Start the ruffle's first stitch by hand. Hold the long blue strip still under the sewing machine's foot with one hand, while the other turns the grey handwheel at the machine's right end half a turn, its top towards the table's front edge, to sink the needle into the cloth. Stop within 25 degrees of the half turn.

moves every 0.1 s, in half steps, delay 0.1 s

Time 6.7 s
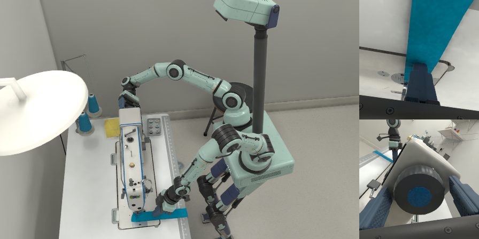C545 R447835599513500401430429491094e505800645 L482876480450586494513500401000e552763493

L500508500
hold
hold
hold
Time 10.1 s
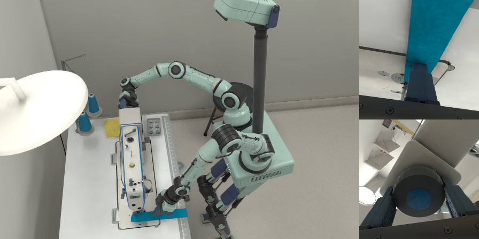C545 R447835599514500401570571510073e508805653 L482876480450586494513500401000e552763493

hold
R498500499
hold
R499500502 L502506501
R504496511 L504496502
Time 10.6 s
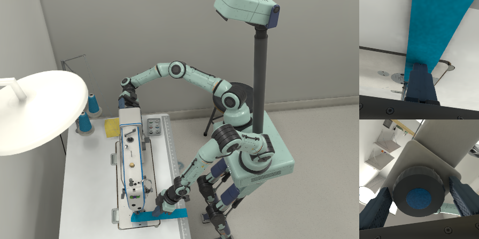C545 R447835599513500401570571509094e508804653 L482876480450586494513500401000e552763493

R511486525 L508480501
R524470544 L516454503
R538454558 L529430504
R552440565e550442550 L547416508
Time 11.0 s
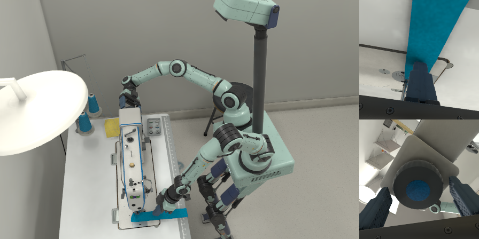C545 R450831604513500401570571509094e511800657 L484871480450587494513500401000e557758494

R557436558e559444555 L556418507
R549446543e552454545 L550434507
R536462527e537470530 L537458505
R519480513 L519480502
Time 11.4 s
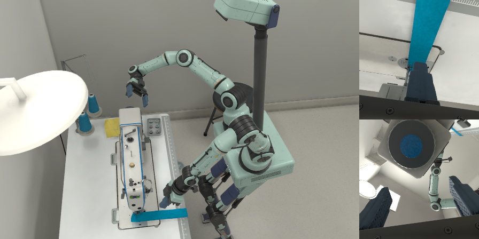C545 R459821613513500401570571509094e520791665 L493858482450587494513500401000e570750495

L506494501
hold
hold
hold
L500500500500500500540
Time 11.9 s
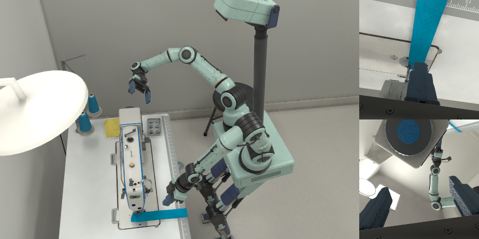C545 R461819614513500401570571509094e521790665 L494857482450587494513500401000e572749495

L500500500500500500540
L500500500500500500540
L500500500500500500540
L500500500500500500538
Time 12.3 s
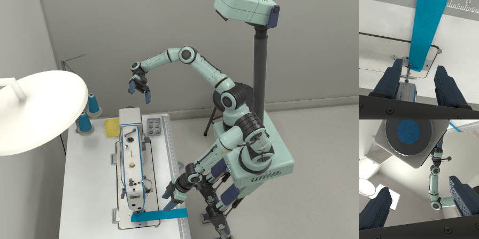C545 R461820614513500401570571509094e521790665 L494857482450587494513500401070e572749495

hold
hold
hold
hold
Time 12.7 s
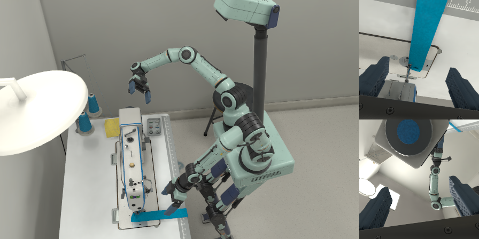C545 R460820614513500401570571509094e521790665 L494856482450587494513500401094e572749495

hold
hold
hold
hold
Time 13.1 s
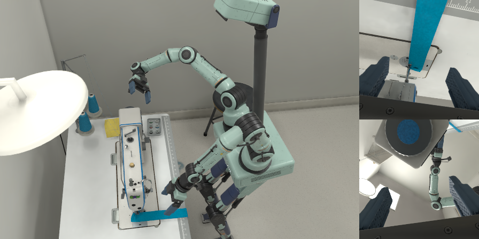C545 R460820614513500401570571509094e521790665 L494856482450587494513500401094e572749495

hold
hold
hold
hold
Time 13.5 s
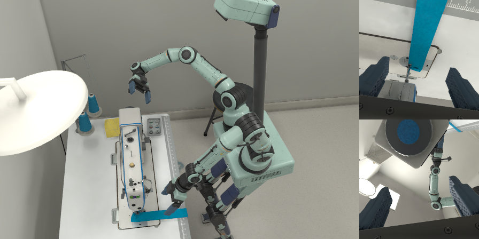C545 R461820614513500401570571509094e521790665 L494856482450587494513500401094e572749495

done
